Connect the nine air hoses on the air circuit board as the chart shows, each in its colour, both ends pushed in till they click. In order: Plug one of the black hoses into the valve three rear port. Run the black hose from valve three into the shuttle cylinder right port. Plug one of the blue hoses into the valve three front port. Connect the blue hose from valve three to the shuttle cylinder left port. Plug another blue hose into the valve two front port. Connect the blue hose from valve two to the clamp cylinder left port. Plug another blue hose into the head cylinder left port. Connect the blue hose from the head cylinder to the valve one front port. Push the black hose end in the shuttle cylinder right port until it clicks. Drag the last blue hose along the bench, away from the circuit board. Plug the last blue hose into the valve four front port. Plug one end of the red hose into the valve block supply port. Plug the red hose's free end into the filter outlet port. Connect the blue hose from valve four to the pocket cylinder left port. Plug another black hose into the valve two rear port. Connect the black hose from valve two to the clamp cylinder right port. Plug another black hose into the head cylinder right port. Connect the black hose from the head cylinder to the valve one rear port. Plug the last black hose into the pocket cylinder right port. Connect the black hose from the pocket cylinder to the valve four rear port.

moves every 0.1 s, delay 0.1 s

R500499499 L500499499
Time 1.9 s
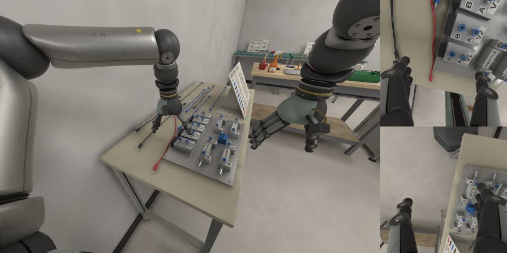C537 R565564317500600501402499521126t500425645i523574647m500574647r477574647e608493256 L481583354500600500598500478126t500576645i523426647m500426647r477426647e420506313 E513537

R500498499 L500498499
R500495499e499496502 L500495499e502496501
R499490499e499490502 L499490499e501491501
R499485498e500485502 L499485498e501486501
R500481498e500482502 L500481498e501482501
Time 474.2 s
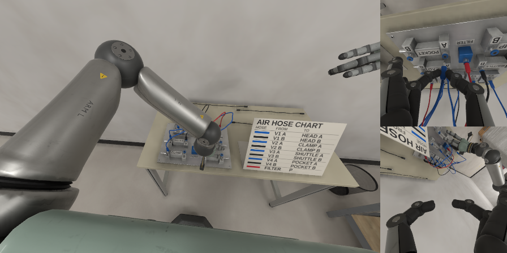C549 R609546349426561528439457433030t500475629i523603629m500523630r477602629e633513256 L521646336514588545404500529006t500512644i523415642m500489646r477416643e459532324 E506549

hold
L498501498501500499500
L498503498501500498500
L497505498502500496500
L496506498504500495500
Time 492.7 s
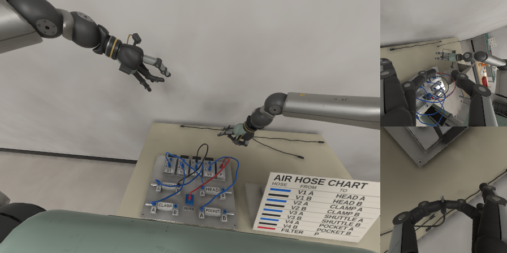C549 R558642351481596520419473552005t500487628i523578645m500510630r477578645e622541290 L475558360578561514560433456030t500524645i523400631m500477647r477399630e374519283 E506549

R490486502510474499500
R490486503510474499500
R489486503511474499500
R489486502512474498500
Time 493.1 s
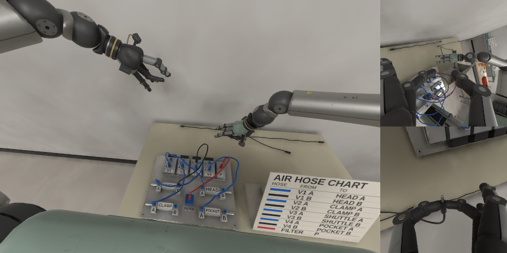C549 R553636352473593525406469513005t500487628i523578645m500510630r477578645e623538288 L475558360578561514560433456030t500524645i523400631m500477647r477399630e374519283 E506549

R490486502512475497500
R490486503512475497500e499493499
R489486503513475497500e500493498
R489486503514475497500e500495498
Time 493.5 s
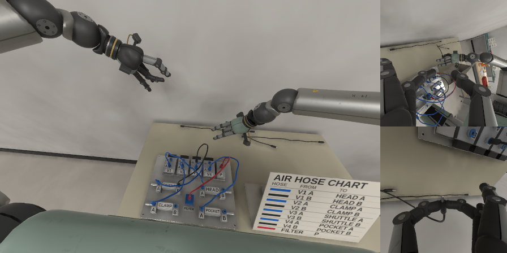C549 R548630354466589529407475472005t500487628i523578645m500510630r477578645e624536286 L475558360578561514560433456030t500524645i523400631m500477647r477399630e374519283 E506549

R490486502514475497500e500496498
R490486502514475496500
R490487502515476496500
R490486503516476496500 L501500499
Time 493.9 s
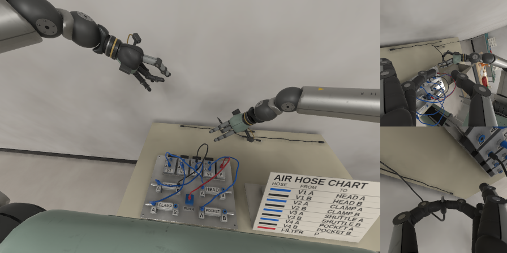C549 R543624356459585534424489436005t500487628i523578645m500510630r477578645e625533285 L475558360578561514560433456030t500524645i523400631m500477647r477399630e374519283 E506549

R490486503516477495500 L503503498
R489486503516477495500 L507507497501500501500
R489486503517477495500e498494500 L516515495501500502500
R490486503518477495500 L525524494501500502500
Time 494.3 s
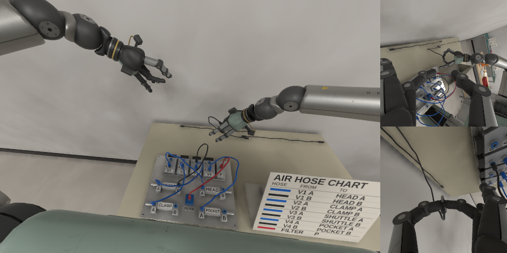C549 R538619357453580538451512414005t500487628i523578645m500510630r477578645e625532284 L477559360577562514561434456030t500524645i523400631m500477647r477399630e374519284 E506549

R490487502518478494500 L533531492501500502500
R490487502518478494500e503507499 L537535491501500502500
R489486503519478494500e503506499 L538538491
R490487503519479494500e501503500 L538538491500500499500
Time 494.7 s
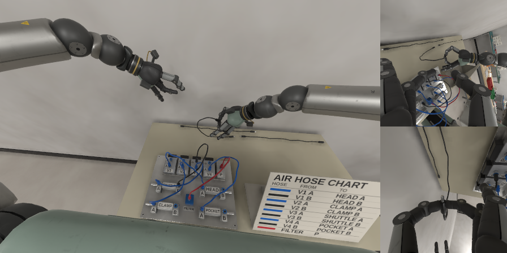C549 R533613359446574541484539409005t500487628i523578645m500510630r477578645e626531283 L490572357576564515563436455030t500524645i523400631m500477647r477399630e379520291 E506549

R490487502518481494500 L537537491
R491488502516483494500 L534535493499500498500
R494491501512488495500 L532531496499500498500
R496494500508492498500 L529526499500499498500
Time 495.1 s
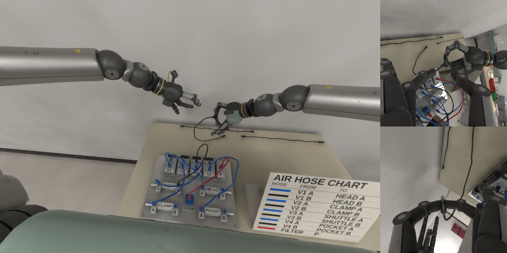C549 R529608361441568544514562423005t500487628i523578645m500510630r477578645e626531282 L506589354577563513561435456030t500524645i523400631m500477647r477399630e387524302 E506549

R498496499504496499500 L527522501
L523517502e522506517
R499499499 L515511501
L509507500
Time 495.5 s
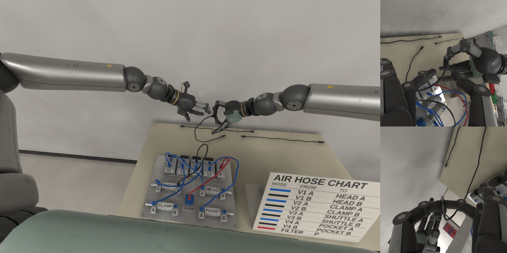C549 R528606361440566544521567428005t500487628i523578645m500510630r477578645e626531282 L516598355578562514560433456030t500524645i523400631m500477647r477399630e397528311 E506549

L504503499
Rm500477483
hold
L499499499
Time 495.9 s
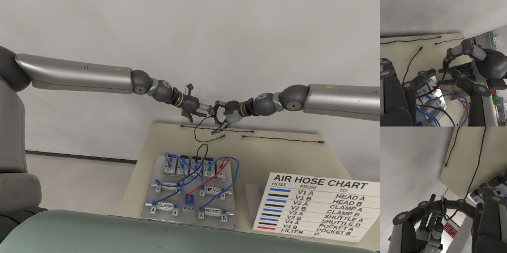C549 R528606361440566544521567428005t500487628i523578645m500510630r477578645e626531282 L520601355578562514561434456030t500524645i523400631m500477647r477399630e399529312 E506549

hold
R500499499
L499499500
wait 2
L499499499
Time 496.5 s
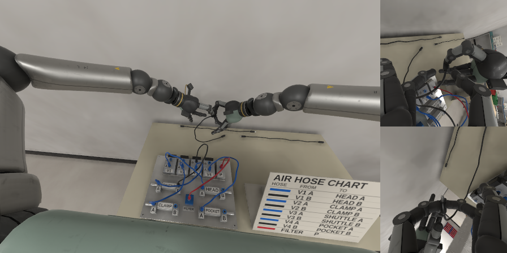C549 R528606361440566544521567428005t500487628i523578645m500510630r477578645e626531282 L520601356578561514561434456030t500524645i523400631m500477647r477399630e399529312 E506549

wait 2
B502501499
B507504498
B511507497
B509506497
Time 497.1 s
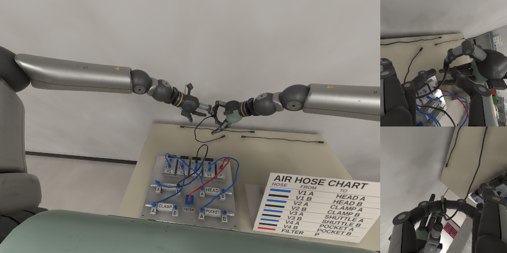C549 R528606361440566544520567428005t500487628i523578645m500510630r477578645e625531283 L520600356578562514561434456030t500524645i523400631m500477647r477399630e399529313 E506549

hold
hold
hold
hold
